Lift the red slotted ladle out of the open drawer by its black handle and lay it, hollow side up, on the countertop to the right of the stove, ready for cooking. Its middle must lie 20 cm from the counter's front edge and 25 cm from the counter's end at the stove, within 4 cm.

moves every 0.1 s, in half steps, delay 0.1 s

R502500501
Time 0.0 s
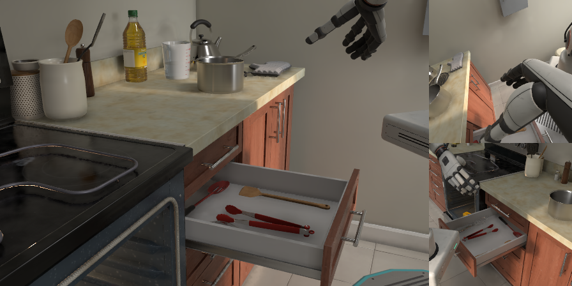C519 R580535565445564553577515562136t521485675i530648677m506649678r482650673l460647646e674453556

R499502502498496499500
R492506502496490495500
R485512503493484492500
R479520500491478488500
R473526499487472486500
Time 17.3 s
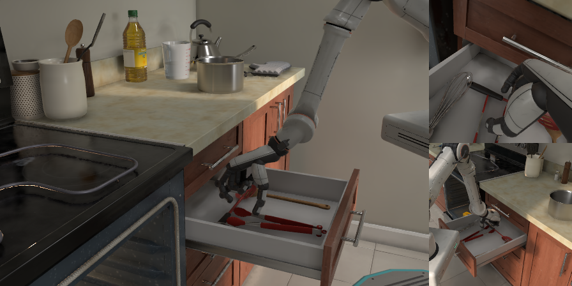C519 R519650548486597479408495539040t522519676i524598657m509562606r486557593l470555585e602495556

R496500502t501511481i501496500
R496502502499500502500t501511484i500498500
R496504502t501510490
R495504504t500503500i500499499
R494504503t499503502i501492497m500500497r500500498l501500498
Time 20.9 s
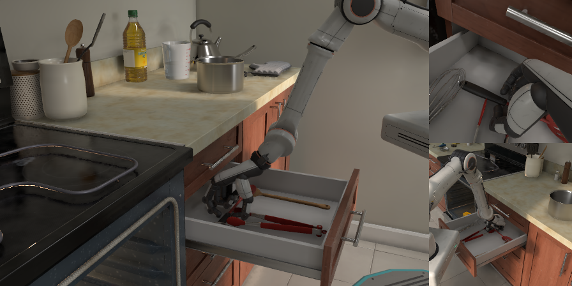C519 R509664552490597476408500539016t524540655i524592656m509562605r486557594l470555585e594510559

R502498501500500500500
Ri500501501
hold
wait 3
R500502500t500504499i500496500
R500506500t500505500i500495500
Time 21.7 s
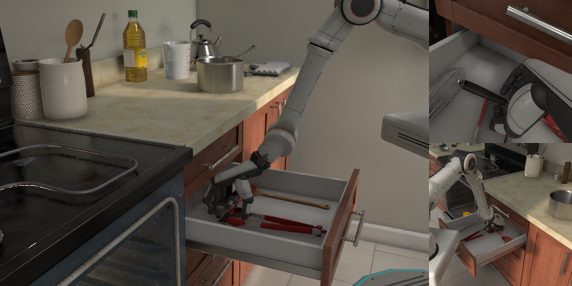C519 R509664552491597476408501539015t524541655i525592656m509562605r486557594l470555585e594510559

R503506499
Ri501496501
Ri500496501
Rt499501501i500496501
Rt499503500i500496500
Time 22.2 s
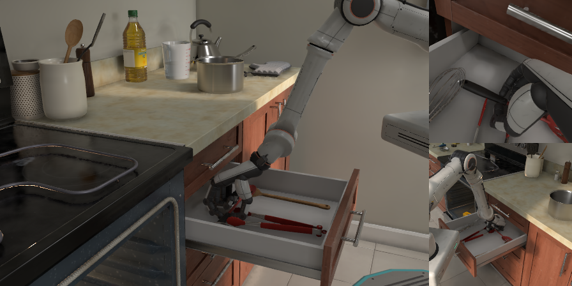C519 R509665552490597476408501539007t525545654i525585656m509562605r486557594l470555585e594510559

Rt500504500i501495500
Rt500501499i500498499l500500499
Rt501506498i501494497m500500496r500500497l500500497
Rt501511495i502490494m500499495r500500496l501500496
Rt501512496i502489495m500500495r500500496l501501496
Rt501512496i502489495m500500495r500500496l501501496
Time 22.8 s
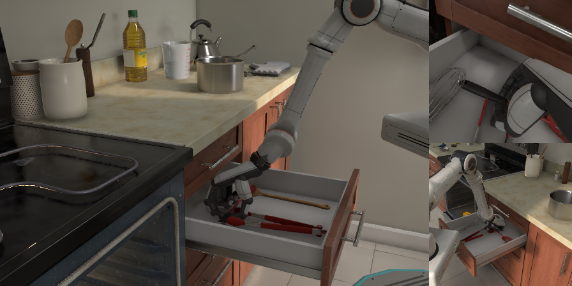C519 R509665552491597476408501539004t525547653i526582655m509562602r486557591l470555582e594511559

R502500501m500500496r500500496l501501496
R502494501504500500500t501512496m500500496r500501496l500501497
R502488504509500500500m500500496r500501496l500501497
R502482504509500500500t501510496i502490496m500500496r499501496l500501497
R504480505509500500500t501506498i501494498m500500496r499501496l500501497
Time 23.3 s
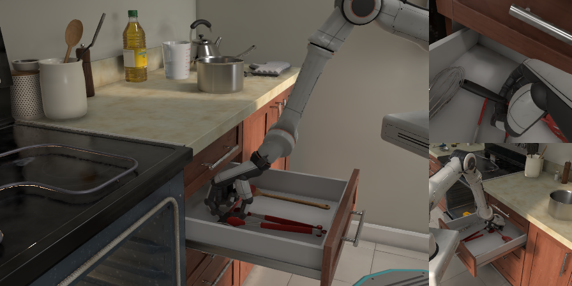C519 R509664553490597480408499540003t525548654i526582656m509562594r486558584l470558576e595509558

R506482506510500499500t500504498i500495498m500501496l500501497
R506484506510500499500t500506498i500494497r500502498l500501498
R506484506510500499500t500508497i501493497m500502498
R508484507510500499500t501509496i502491496r500502499
R510478510t501510496i502490495
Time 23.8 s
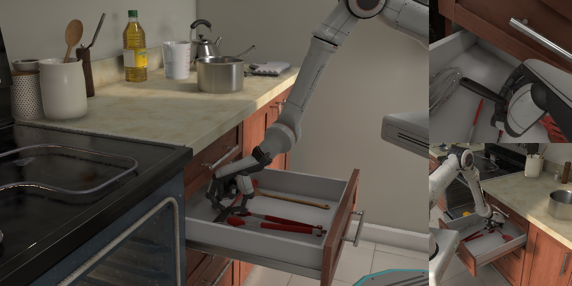C519 R510660555491599487408497540004t525547654i526583656m509563589r486560580l469559573e596506556

R514474512503500502500t501512495i502489494
R514476508499500506500i502489494
R515484502496498507500t502514495i502488495
R510492499
R503496499
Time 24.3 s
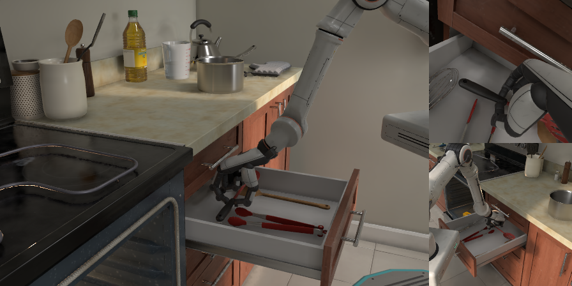C519 R513655557488599489408493539004t524548654i526582656m509564589r486561580l469559572e599500557

hold
hold
R518490492501500503500t502513494i503487493
R537478484503498506500
R550462478504496509500
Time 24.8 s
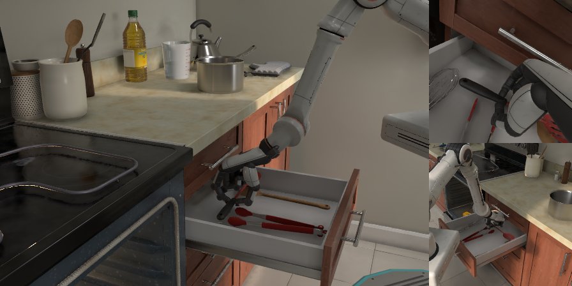C519 R516653556486598489408491539004t525548654i526582656m509564589r486561580l469559572e600497556

R553448475503496511500
R546430476501496507500
R535412479496496502500
R521400487494496499500
R512396491490496497500
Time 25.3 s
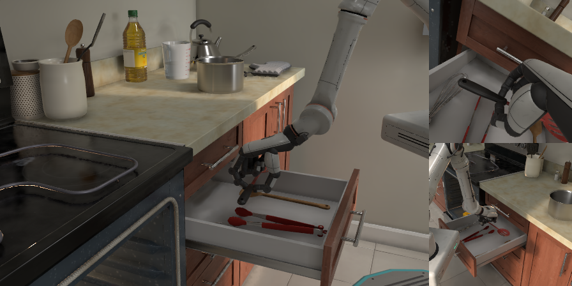C519 R526637550479597489408484536004t525548654i527582656m509564589r486561580l469559572e610484553

R508390491489498496500
R509390492491498495500
R509392492491496495500
R507388492490496497500
R501390494490496497500
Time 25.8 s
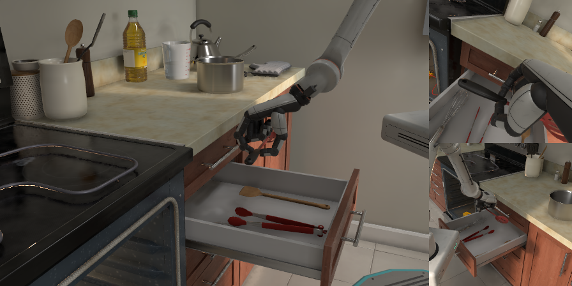C519 R529608547481596481407489535004t525548654i527582656m509564589r486561580l469559572e633465556

R491390495490496497500
R471396502491498495500
R450404511494498494500
R426424520497498494500
R411446527500498496500
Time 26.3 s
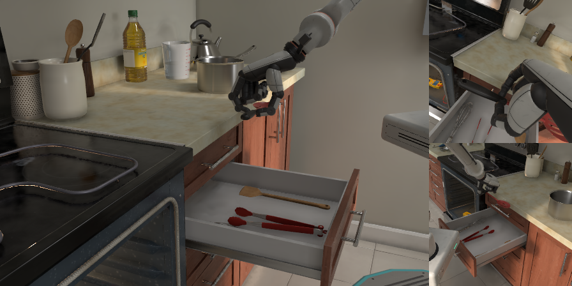C519 R524581546485595473406494533004t525548654i527582656m509564589r486561580l469559572e648458558

R402470531502500497500
R396484533504500498500
R395494535505500498500
R397496536504502500500
R400498535504502500500
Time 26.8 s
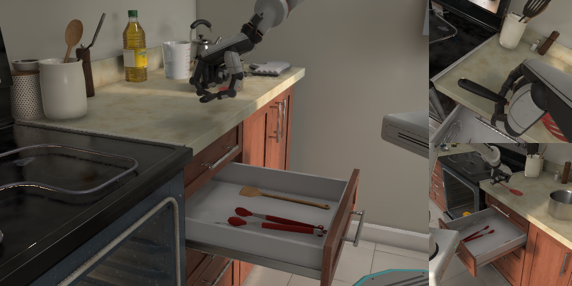C519 R497573554490596475405499532004t525548654i527582656m509564589r486561580l469559572e630467560

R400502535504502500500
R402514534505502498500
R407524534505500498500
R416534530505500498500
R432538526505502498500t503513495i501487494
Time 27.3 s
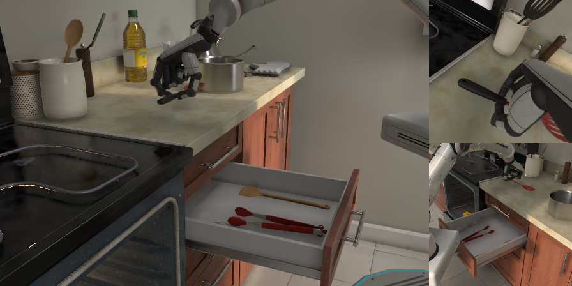C519 R470576563495598479405502532004t525548654i527582656m509564589r486561580l469559572e607488564

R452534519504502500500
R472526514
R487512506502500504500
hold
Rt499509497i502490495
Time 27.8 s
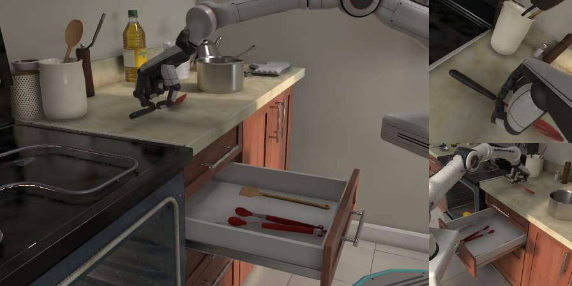C519 R458585568497598481405503532000t527554652i526577655m509564589r486561580l469559572e596506566

hold
R502496501i502488494
R505494507503502506500
R511492518507502511500
R516490525508500514500
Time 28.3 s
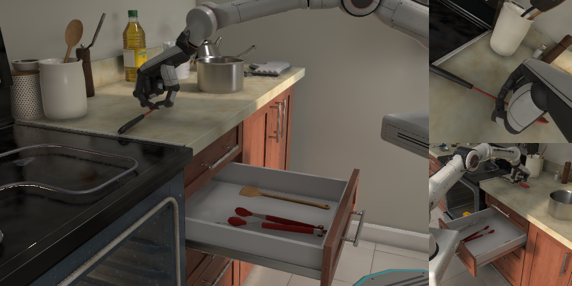C519 R458585569494598483405500533000t527556653i526577657m509564589r486561580l469559572e597504565

R516492528510500515500
R517494530511500518500
R517496530511500518500
R519500536510502515500
R517504535508502514500
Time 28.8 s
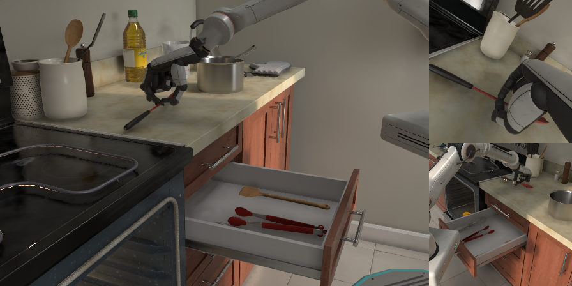C519 R461583577479598492407483532000t527556653i526577657m509564589r486561580l469559572e604492566

R514502528507502511500
R511502518505500507500i503488492
R508500514505500507500
R509502517504502505500
R508502514504502505500
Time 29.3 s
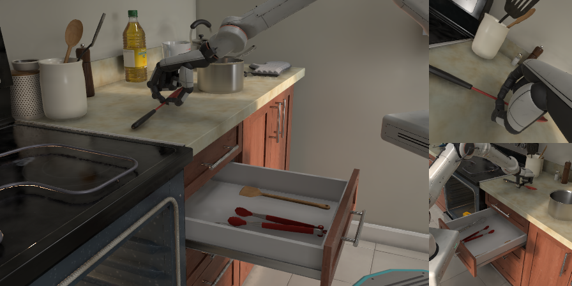C519 R463584585470595498409472531000t527556653i528577657m509564589r486561580l469559572e608488568

R507500511
R507500508502500504500
R505498507502500505500
R506500506502500505500
R505500507
